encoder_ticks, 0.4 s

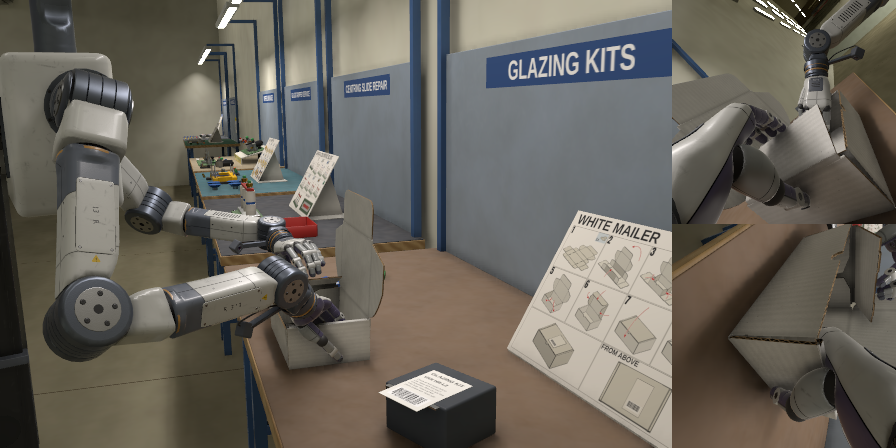R joints -17 33 -3 112 46 -46 -77, 447 -290 19, 54 -26 -80, 33 94 -8, 5, tips 15 36 123, 20 55 124, 4 56 124, -12 56 122, -27 56 109. L joints 36 21 -57 75 123 -51 -96, 488 -72 97, 2 -67 -74, 12 74 -66, 82, tips 15 -1 126, 20 -97 126, 4 -99 125, -12 -95 122, -28 -96 107. Torso joints 846. Base. Camera -102 -1285 480, 48 86 -18, 87 -49 -3
1856,2424,2016,3321,2577,1527,1170,5,15,36,123,20,55,124,4,56,124,-12,56,122,-27,56,109,2455,2291,1398,2897,3447,1468,954,82,15,-1,126,20,-97,126,4,-99,125,-12,-95,122,-28,-96,107,846,0,0,2048

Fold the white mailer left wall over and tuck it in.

1859,2422,2012,3312,2574,1527,1169,0,18,53,117,20,50,122,4,55,124,-13,55,121,-27,57,109,2556,2299,1279,2945,3274,1518,1093,73,15,-7,126,20,-93,126,4,-97,125,-12,-93,122,-27,-94,108,846,0,0,2048
